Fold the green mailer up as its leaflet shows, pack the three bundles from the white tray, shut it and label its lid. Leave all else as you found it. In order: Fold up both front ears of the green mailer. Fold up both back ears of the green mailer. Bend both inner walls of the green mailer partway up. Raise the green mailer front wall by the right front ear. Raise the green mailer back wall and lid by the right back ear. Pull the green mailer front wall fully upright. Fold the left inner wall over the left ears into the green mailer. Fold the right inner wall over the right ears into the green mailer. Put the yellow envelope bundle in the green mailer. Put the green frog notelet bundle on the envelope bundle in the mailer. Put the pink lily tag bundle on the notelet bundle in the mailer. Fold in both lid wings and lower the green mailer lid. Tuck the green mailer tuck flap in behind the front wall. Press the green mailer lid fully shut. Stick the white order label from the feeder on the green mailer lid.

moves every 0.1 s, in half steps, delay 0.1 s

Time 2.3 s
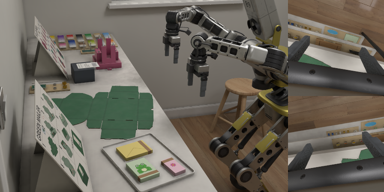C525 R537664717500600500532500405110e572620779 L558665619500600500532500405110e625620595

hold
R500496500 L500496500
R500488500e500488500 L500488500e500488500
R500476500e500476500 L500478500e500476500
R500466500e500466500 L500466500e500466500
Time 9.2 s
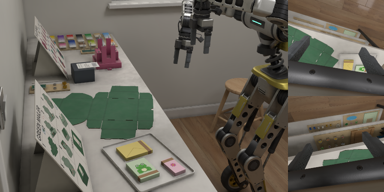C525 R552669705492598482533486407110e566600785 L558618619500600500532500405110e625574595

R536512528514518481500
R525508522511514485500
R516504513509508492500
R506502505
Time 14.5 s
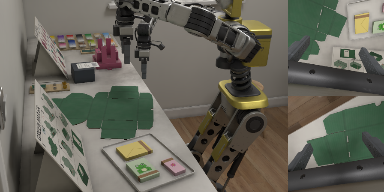C525 R502671679500600491500491400110e527602751 L483618590500600500512500401110e543574553

R501500497500498500500 L502500496
hold
hold
hold
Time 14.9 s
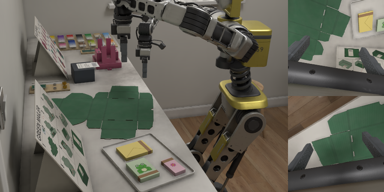C525 R503671681500600491499491400110e528602752 L483618592500600500510500401110e543574553

hold
L516544501503502501460
L531588503503504501460
L537604504504506499460
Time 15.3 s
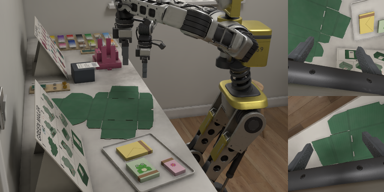C525 R503671681500600491499491400110e528602752 L485625592500600501509501400078e543576551

L535600505504506499474e512536465
L535600505504504499500e511534470
L535602505506504501500e509536474
L535602505506506501500
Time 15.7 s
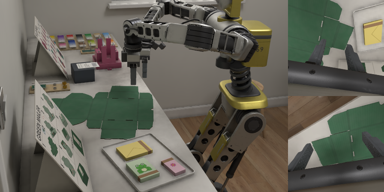C525 R503671681500600491499491400110e528602752 L493647593500600504505504400044e546584543

L537600504504506499500
L537600504504506499500
L532594505504506499500e500534490
L519558504e499520496
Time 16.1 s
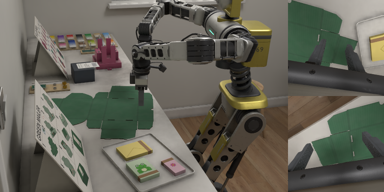C525 R503671681500600491499491400110e528602752 L501670594500600508501508400044e547594539

L507518503
hold
hold
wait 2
R500540500500500500460 L499532503501500502500
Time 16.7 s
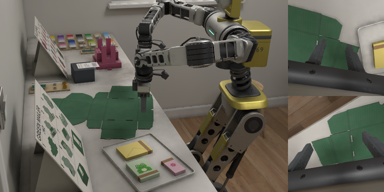C525 R503671681500600491499491400110e528602752 L502675595500600508500508400044e547596538

R500580500500500500460 L499564506
R498596501500500500460 L500576507
R499590498500498500474e487538485 L500574507e482530512
R501578497e490532485 L502570506e485528513
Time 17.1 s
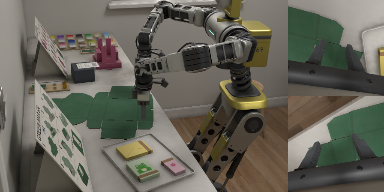C525 R503685681500600491499491400066e526608750 L502686596500600509500509400044e544602540

R499562496e491526487 L502558506e485526513
R500536493 L500534507
R500510490 L500510510
R501504487 L499502513
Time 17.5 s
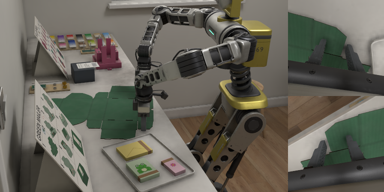C525 R503697680500600492500492400045e524614747 L503697597500600508500508400045e541607543

R501504484 L500502514
R501502484 L501500512
R500498486 L500496510
R500488486 L500488510
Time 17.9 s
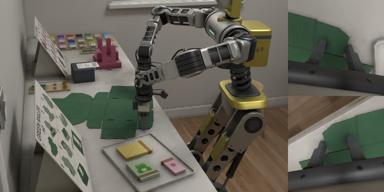C525 R503697679500600493500493400046e523614745 L503698599500600507500507400045e540607544

R500478483 L500476514
R500468478 L502468520
R501462473494500499507 L501464526506500501507
R502460467493500500500 L501462533
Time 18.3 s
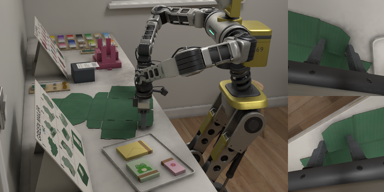C525 R503694678500600494500494400048e522613745 L502694599500600506500506400048e540605544

R502462460 L500464539
R501468456 L501468543
R502476453490498500500 L501476548510502500500e490488514
R501488448477498499500 L501488550523502499500e500502500
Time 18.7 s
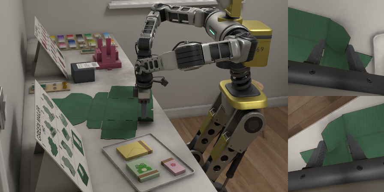C525 R503685673500600494499494400048e520609742 L502685604499600506501506400047e539601546

R501498446463498499500 L502498552536502499500
R501512441457498501500e515526526 L501512555543502499500
R501526441456498499500e515534521 L502526557544502497500
R502542450457498498500 L502540549541500496500
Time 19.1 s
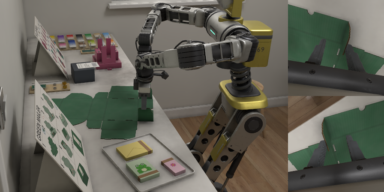C525 R503679663499597475500475403043e521609744 L503679614498597525500525403043e540602544

R501554463462500497493 L502550538539500497493
R497542468464500501500 L499542530536500499500
R500524478470500502500 L500526522530500501500
R501528484481500501500 L501528516518500502500
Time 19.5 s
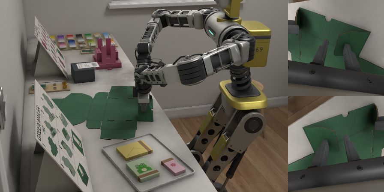C525 R502687654500586449500449414034e524619747 L502687623501586551500551414034e542614541

R499528484 L499528516
R499516488 L500518510
R500500500 L500500500
R501468526 L500466476
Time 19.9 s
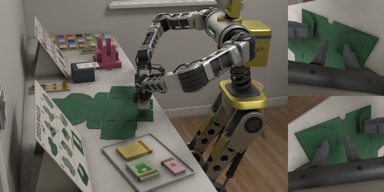C525 R503692650500582442500442418034e525624747 L503692626500582558500558418034e543619542

R500434549503500501500 L499434452498500501500
R495420559509502506500e529446546 L494420439490498507500e534448465
R484426562518504512500 L484426438482496510500e527442472
R458448558525506515500 L456450443477494513500e510456490
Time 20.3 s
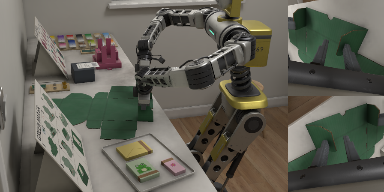C525 R502680659498583445501445417034e530616754 L502680618497583555499555417034e549612536

R430472553525506515500 L428472448474494515500e488468511
R411490547525506515500 L411490455477494516500e471482525
R403500542523506513510 L404500459479494515510e464490532
R401506536522504514500 L400508464479496515500e458490541
